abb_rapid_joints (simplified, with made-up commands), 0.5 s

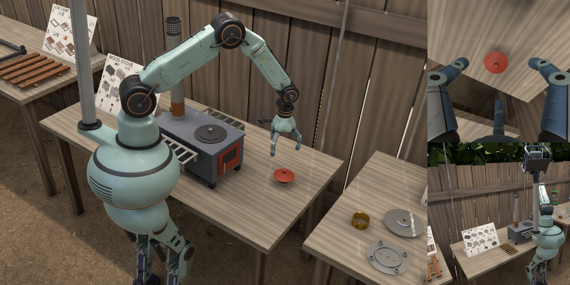R joints 38 48 91 5 37 -42, 424 -342 848, -1 0 -100, 100 1 -1, 115, tips 0 -66 146, 56 33 146, -57 33 147. Torso joints 310. Base. Camera -899 -1005 1902, 65 49 -58, 61 -79 0
MoveAbsJ [37.8,48.5,91.1,4.9,36.8,-42.0], v10, fine, tool0;
g_MoveTo 115.2;
Set_thumb [0.0,-65.8,146.4];
Set_index [56.4,32.7,146.4];
Set_middle [-57.0,32.8,146.7];
Set_torso [309.8];
Set_base [0.0,0.0,0.0];

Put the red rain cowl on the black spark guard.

MoveAbsJ [38.9,62.6,81.0,5.4,32.3,-44.2], v300, fine, tool0;
g_MoveTo 115.4;
Set_thumb [0.0,-65.7,146.1];
Set_index [56.7,32.9,146.3];
Set_middle [-57.2,33.0,146.6];
